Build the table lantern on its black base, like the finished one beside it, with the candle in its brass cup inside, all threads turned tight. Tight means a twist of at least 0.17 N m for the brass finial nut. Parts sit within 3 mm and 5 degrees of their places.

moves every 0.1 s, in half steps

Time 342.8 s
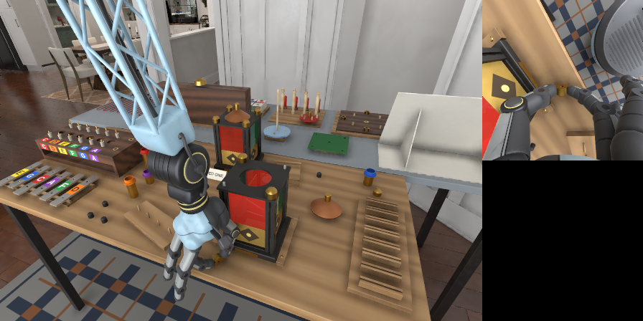C532 R479628349513599505418514444018t500477675i530608668m500518677r470611668e444449324

R492450497e483460436
R484430498500504502500i500505497r500505497e463450422
R475434506500510502500e452456432
R461450522501518504500i500505497r500505497e451470454
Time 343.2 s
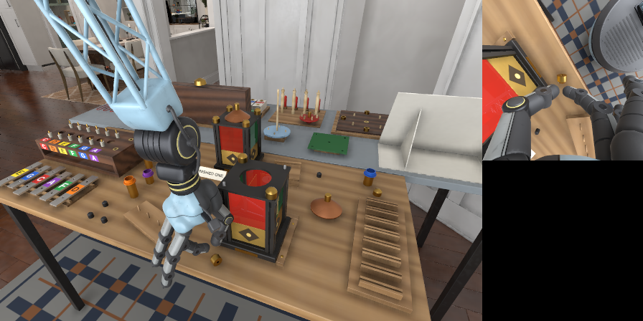C532 R476615350513599505416514448004t500482674i530612666m500510675r470615665e438442312

R461468524499518504500i500505497e460480473
R474486516499512504500i500505497r500502499e476490489
Ri500505496e493496493
Ri500505496
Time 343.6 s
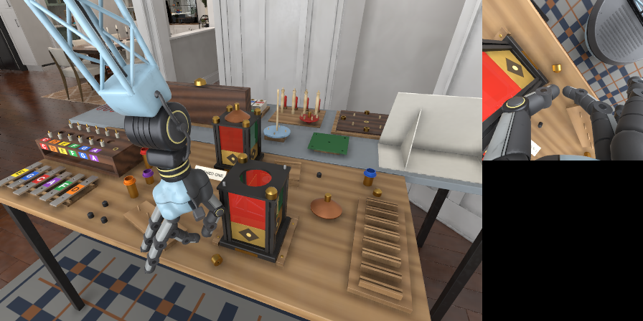C532 R471612353511599504412512454004t500482673i530618662m500510675r470617664e433440309

Rr500503498
Ri500504496r500504497
R502504500t500494502i500504497m500512503r500507494
R507508495500496502500t500491502m500515503
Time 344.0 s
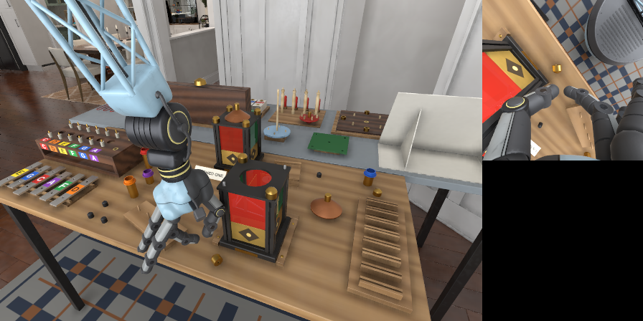C532 R471612352511599504412511454012t500480674i530625657m500515676r470623659e433440309

R513512492500492502500t500490502m500515503r500503497
R517514492501490504500
R517514492501490504500r500502498
R517516492501490504500m500501500
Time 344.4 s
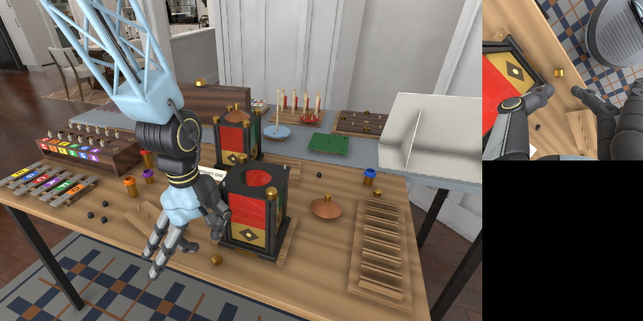C532 R474614351508600505415509448031t500472676i530624657m500526678r470622659e439441309

R517516492501490504500
R517516492501490504500
R517516494501490504500
R513518494500490502500r500503497e535508489
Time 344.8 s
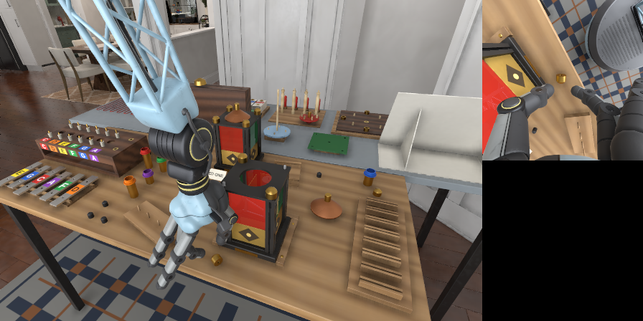C532 R478617349505600505419508442031t500472676i530624657m500526678r470623659e446442308

R511520494500492502500
R507522495
R504520499
R502514500
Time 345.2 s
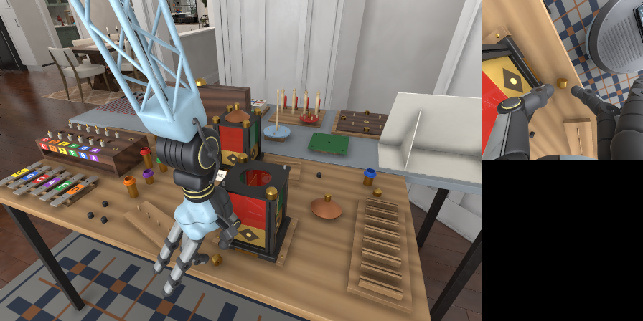C532 R479621349504600506420507440031t500472676i530624657m500526678r470622659e452445308

hold
hold
hold
R500518502e515508504
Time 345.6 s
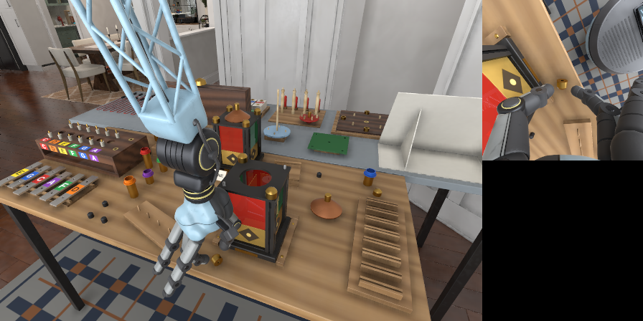C532 R479621349505600506420507440031t500472676i530624657m500526678r470622659e452445309

R500534502e527518516
R501544504
R500538502
R498522500
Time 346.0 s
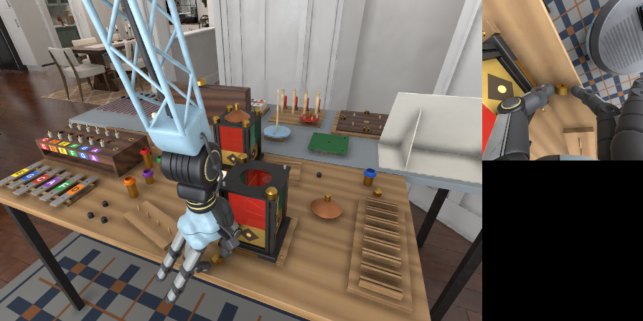C532 R479628349504600505420507440030t500472676i530624657m500526677r470622659e457449314

R500510500
hold
Rm500502501
hold
R502504500m500502502
hold
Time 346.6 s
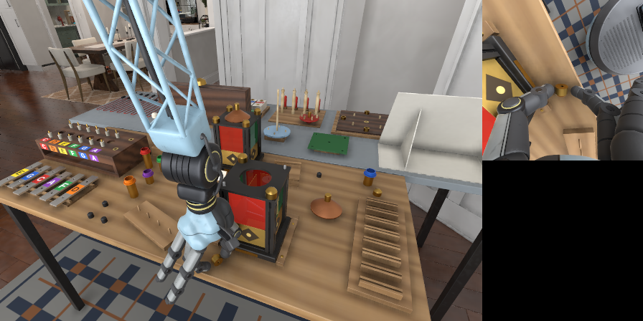C532 R479628349504600505420507440030t500472676i530624657m500526677r470622659e458450315

Rm500502502
R500504500
Rm500503502
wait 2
Rt500503500m500497500r500503498
Rt500505500m500495500
Rm500495500
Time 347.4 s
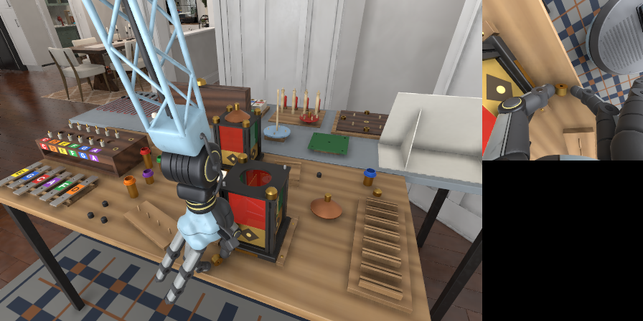C532 R479628349504600505420507440027t500474676i530624657m500524678r470623658e457450314

Rt500505500m500495500
R502504500t500505500m500495500
Rt500499500
Rt500502499i500499500m500495498r500499501
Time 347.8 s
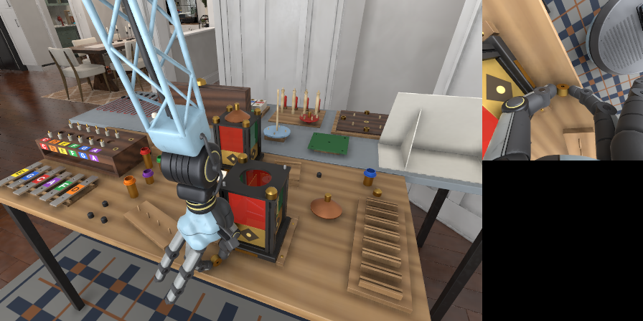C532 R479628349504600505420507440020t500477676i530624657m500521678r470625657e457450314

Rt500506498i500496503m500490497r500494505
Rt500510496i500493506m500487495r500493506
Ri500493505r500492506
Rt500510497i500494504m500487496r500492506
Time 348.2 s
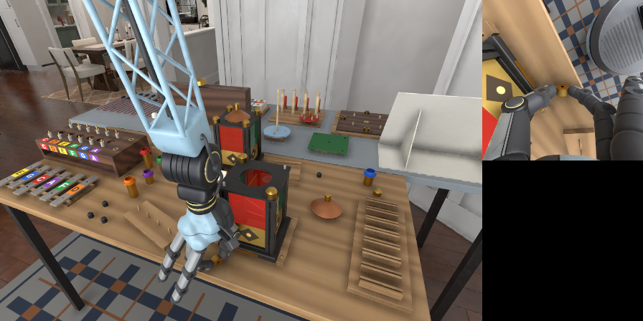C532 R479628349504600506420507440018t500478675i530616665m500519677r470619662e457450315

Ri500495503r500492506
Ri500499500r500492505
Rm500487495r500492505
Ri500504497r500492505
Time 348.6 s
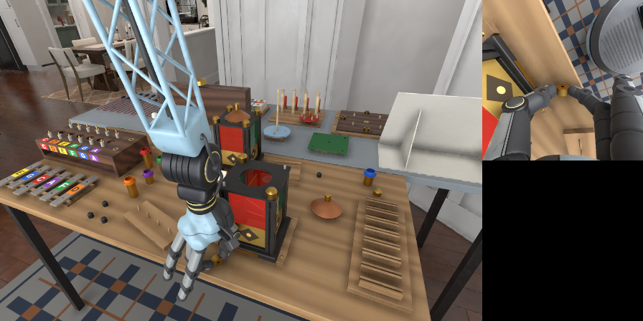C532 R479628349504600506420507440018t500478676i530603673m500519677r470608669e457450314

Ri500505497r500492505
R500500500r500492504
R500498500r500493503
R500494500
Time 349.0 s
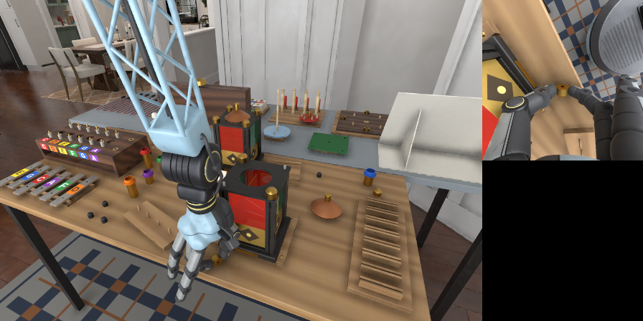C532 R479628349505600506420507440018t500478676i530607671m500519677r470599674e457450314

R500494500r500497502
R500492498
R498492498
R498490500
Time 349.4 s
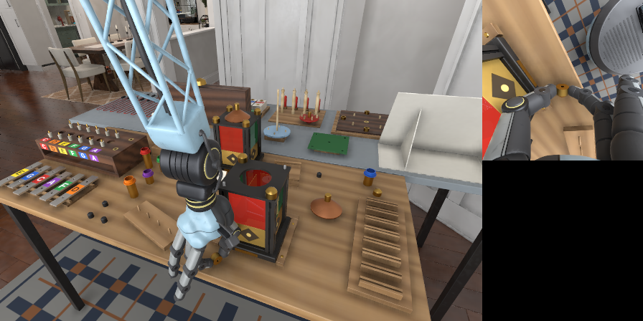C532 R479626349505600506420507440018t500478676i530608670m500519677r470595676e456448312

R498492500
R500496500
hold
hold
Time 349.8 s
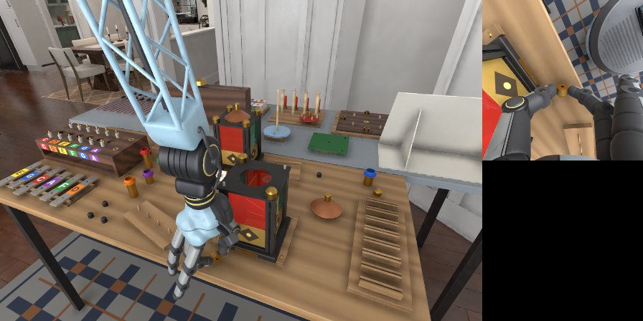C532 R479625349505600506420507440018t500478676i530608670m500519677r470595677e456447311

R496476499
R490452497500502500500
R476444503500508500500
R462458516498516502500
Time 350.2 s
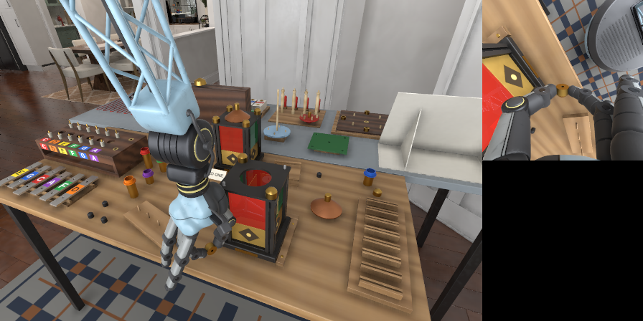C532 R477617348505600506419507442018t500478676i530608670m500519677r470595677e451443305

R451470527496522503500
R444476532496526503500
R442480532496528503500
R444482532498530502500
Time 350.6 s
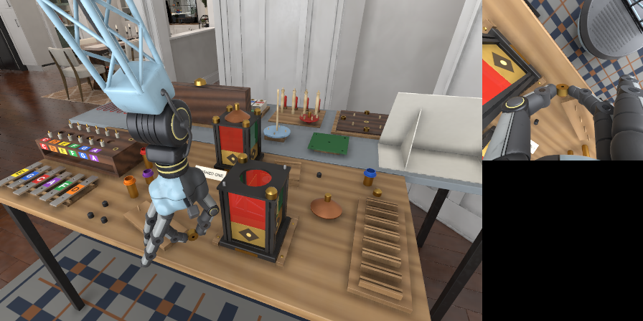C532 R465611355504600502409505459018t500478676i530608670m500519677r470595677e441440305

R450484533500536502500
R458488534503546504500
R471494536505554505500
R479496535505558505500
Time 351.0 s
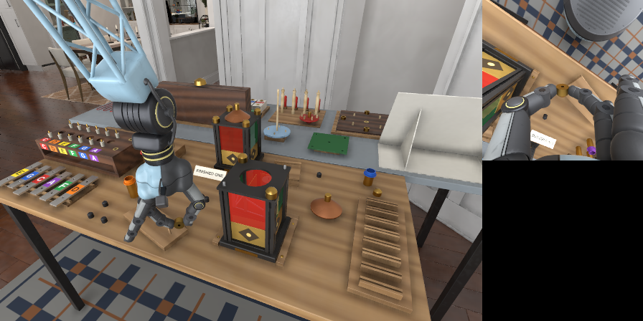C532 R457608362503600503400503491018t500478676i530608670m500519677r470595677e434439307

R483496535507560505500e475500510
R481498535507562507500e475500510
R483498535509562507500
R482498533509562505500
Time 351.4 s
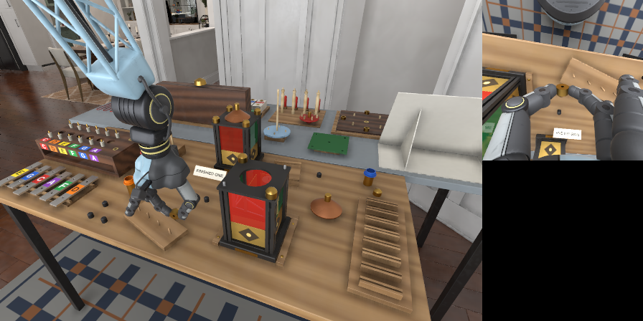C532 R454608368501600507404499529018t500478676i530608670m500519677r470595677e430439310

R482496533507562505500
R481496535507560505500
R483498535507560505500
R486500530508560501500
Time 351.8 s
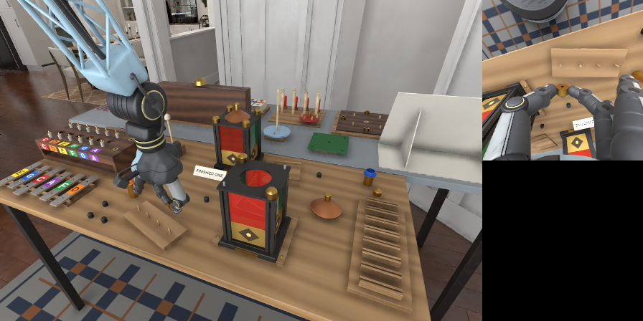C532 R450607376502599511429494570018t500478676i530608670m500519677r470595677e425440313

R493502525507554495500
R501504518507548489500e456502514
R506508515506544485500e454504517
R508510513504544485500e447508522
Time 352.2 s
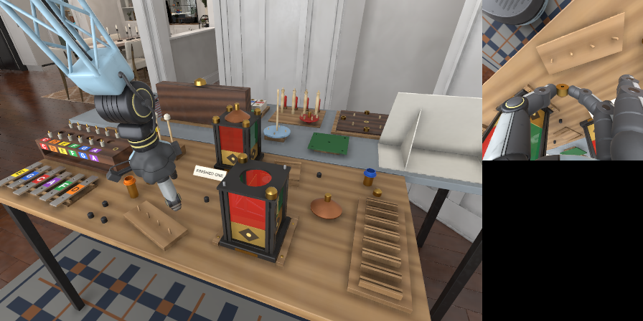C532 R451607379512598513452494588018t500478676i530608670m500519677r470595677e416440316

R506510513504544485500e437512527
R506508513504544485500e431514528
R508508515506546483500e428518530
R508510515505548481500e426524535
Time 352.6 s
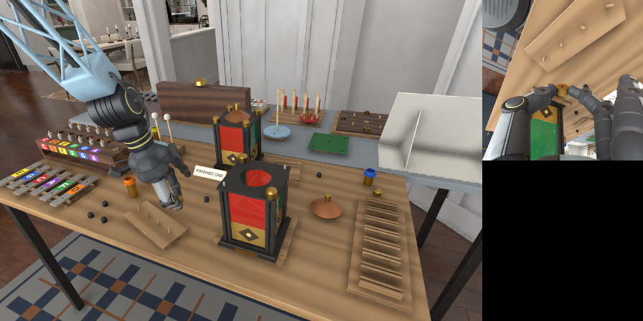C532 R452608382525596510481494598018t500478676i530608670m500519677r470595677e404444323

R508510517505550481500e426528537
R510510517503552481500e419536542
R511512519505556481500e410546547
R509512521505558479500e406556552
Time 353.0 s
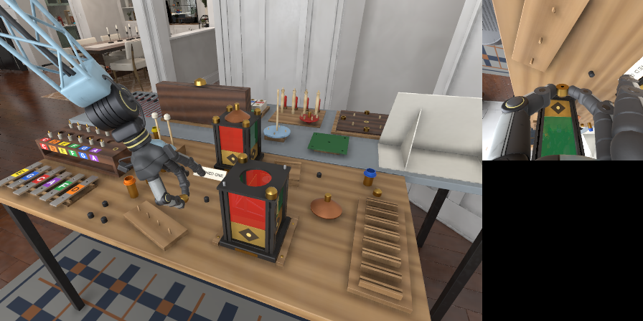C532 R455610386540591500521490597018t500478676i530608670m500519677r470595677e389451332

R511514521505558477500
R515514520501558476500
R519520518492554475500e447578568
R523524517484552472500e487580579
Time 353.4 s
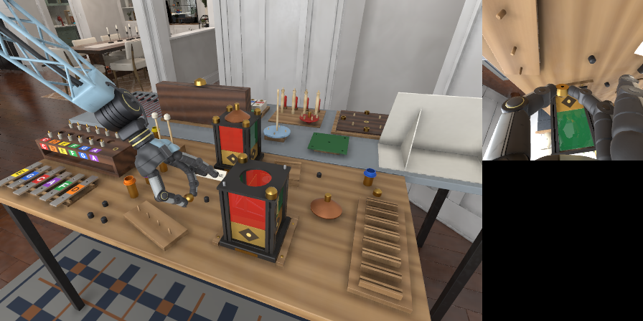C532 R458612389550585484551485585018t500478676i530608670m500519677r470595677e374465344

R531528516480550471500e522582586
R533530516477550469500e543584589
R531530516478548471500e551590586
R530534514480546473500e538598581
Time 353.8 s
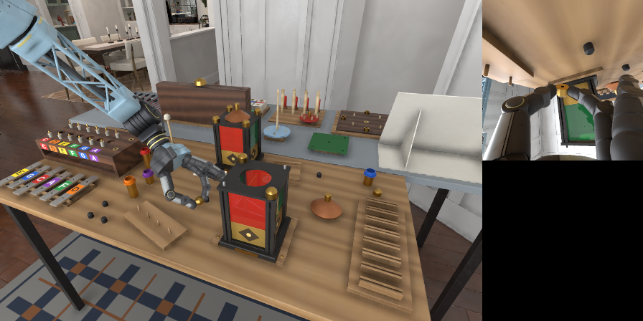C532 R464618392555567451577482562018t500478676i530608670m500519677r470595677e381482362

R520544509487530482500
R508550503
R502538498
R502518498
